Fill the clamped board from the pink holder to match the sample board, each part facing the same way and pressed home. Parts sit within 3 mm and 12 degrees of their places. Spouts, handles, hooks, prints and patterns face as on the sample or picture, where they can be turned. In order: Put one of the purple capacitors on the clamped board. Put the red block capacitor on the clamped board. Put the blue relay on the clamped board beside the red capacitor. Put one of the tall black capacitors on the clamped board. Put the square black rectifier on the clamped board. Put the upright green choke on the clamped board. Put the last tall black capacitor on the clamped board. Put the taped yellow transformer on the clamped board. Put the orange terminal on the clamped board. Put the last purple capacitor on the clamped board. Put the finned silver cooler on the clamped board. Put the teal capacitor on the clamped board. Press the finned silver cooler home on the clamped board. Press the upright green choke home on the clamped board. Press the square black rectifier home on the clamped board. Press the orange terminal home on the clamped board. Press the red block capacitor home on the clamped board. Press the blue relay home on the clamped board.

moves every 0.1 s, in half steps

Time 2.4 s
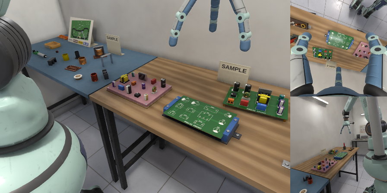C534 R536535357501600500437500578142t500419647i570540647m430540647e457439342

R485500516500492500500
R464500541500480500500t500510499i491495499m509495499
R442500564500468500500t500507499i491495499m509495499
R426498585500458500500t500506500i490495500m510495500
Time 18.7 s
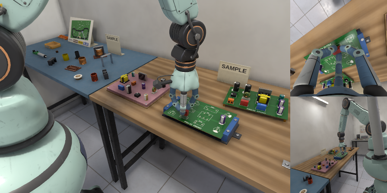C534 R528602380500600500518500598010t500487648i511506648m488508647e489463363

R497510503499504501500
R499510501
R501508499
R503504500
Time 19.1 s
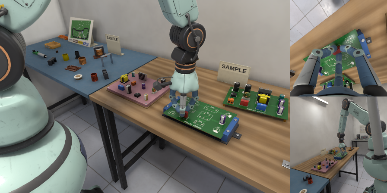C534 R528604380500600500519500598010t500487648i511506648m488508647e491464364

R504502504
R500500503
R494502500
R496502498
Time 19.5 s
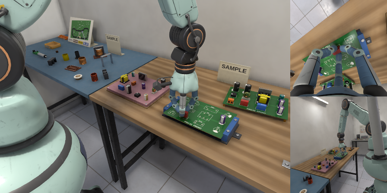C534 R527604380500600500519500598010t500487648i511506648m488508647e491464364

R501504499
hold
hold
hold
R500504500t500503498i500500499m503498498
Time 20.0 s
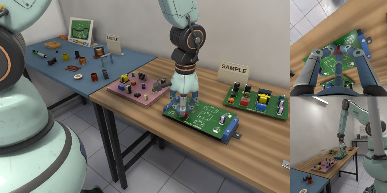C534 R528604380500600500519500598010t500487648i511506648m488508647e491465364

R500506500t500499500i499500500m501500500
R500502500t500498500i502501500m498501500
R499498501t500496500i503502500m496502500
R496488504500496500500t500490499i510505499m491505499
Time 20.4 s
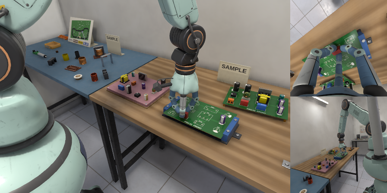C534 R528605380500600500519500598013t500485648i512507648m487509647e491465364

R490480510500490500500t500485499i514508499m487507499
R475474523500474500500t500489499i511506499m491504500
R457476542501456501500i506504499
R438486560501436501500t500499500
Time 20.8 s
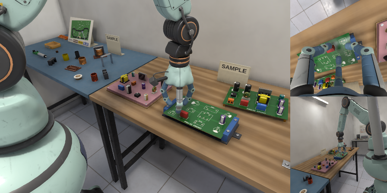C534 R522600386500600500500500600041t500471647i525514646m476514647e486461366

R421494573500420500500
R414498580501414499500t500501500
R412500584501410501500
R412500584501410501500i499500501
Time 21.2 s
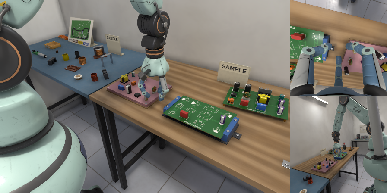C534 R504599403500600500440500580041t500471647i525515646m475514647e476459375

R412500584501410501500
R411500583501410501500
R411500583501410501500
R413500583501412501500
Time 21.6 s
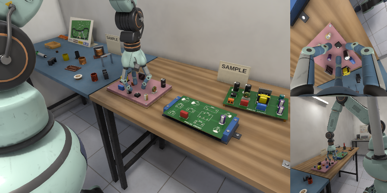C534 R485599421500600500403501525041t500472647i525515647m475514647e466460384

R418500579501416501500
R432502565501432501500
R447506549501448501500
R468514530501466501500
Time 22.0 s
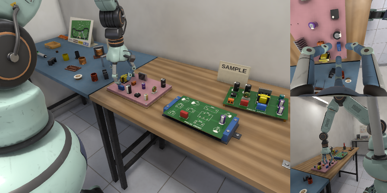C534 R469600435500600500404500472040t500472647i524515647m475514647e458462392

R485520514501484501500
R496520504
R500516503
R500510500
